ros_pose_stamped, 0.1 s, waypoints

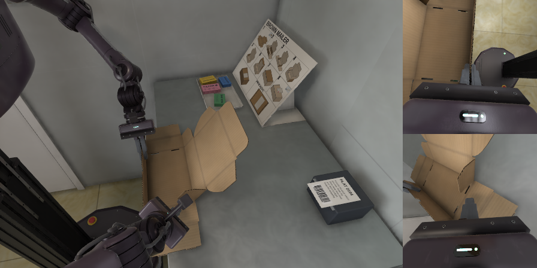R 391 -155 851, 29 59 -75, 59 -73 -35, 0. L 304 79 835, 3 -57 -82, -100 -1 -3, 3. Base. Camera 417 -467 1456, 12 70 -71, 98 -19 -2
right_pose: {position: {x: 0.3913, y: -0.1546, z: 0.8508}, orientation: {x: -0.899, y: -0.261, z: -0.235, w: 0.262}}
right_gripper: {position: 0.0000}
left_pose: {position: {x: 0.3036, y: 0.0792, z: 0.8348}, orientation: {x: 0.674, y: -0.675, z: 0.224, w: 0.199}}
left_gripper: {position: 0.0025}
base: {forward: 0.0000, left: 0.0000, turn_left: 0.000}

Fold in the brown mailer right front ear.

right_pose: {position: {x: 0.3653, y: -0.1738, z: 0.8502}, orientation: {x: -0.834, y: -0.468, z: -0.201, w: 0.213}}
left_pose: {position: {x: 0.3034, y: 0.0786, z: 0.8326}, orientation: {x: 0.674, y: -0.674, z: 0.223, w: 0.202}}
left_gripper: {position: 0.0000}
base: {forward: -0.0005, left: -0.0002, turn_left: 0.000}
